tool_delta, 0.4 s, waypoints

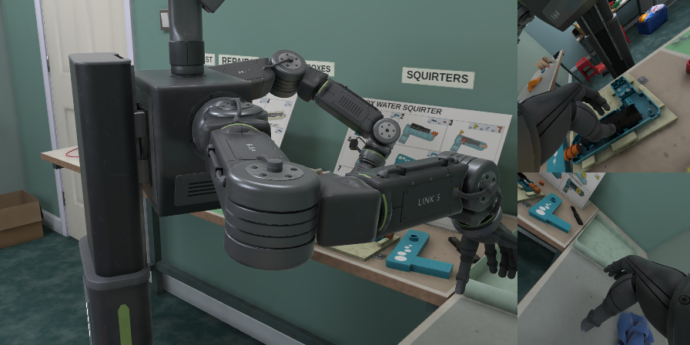R 331 386 726, 0 100 0, 80 0 60, 81, tips 13 -10 103, 18 89 104, 3 90 105, -11 90 102, -24 88 86. L 217 461 1230, -11 99 7, 65 2 76, 24, tips 12 -22 104, 20 -58 105, 5 -58 105, -8 -34 55, -18 -33 50. Base. Camera 1323, 0 29 96, 100 1 0

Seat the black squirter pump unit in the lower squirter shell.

R500500500500500500500 L503500477498486500514t500508500i499493500m500493500r500500500l501500500 B500500500
